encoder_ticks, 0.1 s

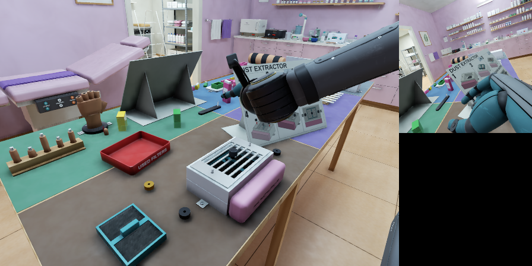R joints -42 18 -14 105 100 -65 8, 569 68 256, 90 -10 -43, -7 -99 9, 18, tips 13 18 104, 13 61 105, 6 36 63. Torso joints 513. Base. Camera 254 505 428, 61 -63 -47, -71 -70 2
1574,2253,1884,3241,3181,1310,2140,18,13,18,104,13,61,105,6,36,63,513,0,0,2048

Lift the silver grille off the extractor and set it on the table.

1645,2367,1969,3086,3397,1168,2055,18,13,18,104,13,61,105,5,36,63,513,0,0,2048
